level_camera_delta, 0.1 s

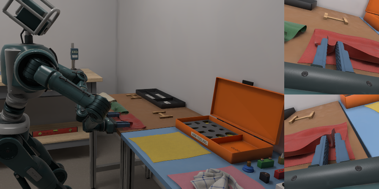R -66 504 1453, 92 7 38, 38 1 -92, 14. L -135 500 1614, 93 6 37, 37 0 -93, 17. Base. Camera 526, 1 23 97, 100 -3 0

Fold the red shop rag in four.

R498500496500500501507 L496500502500500500508 B500500500
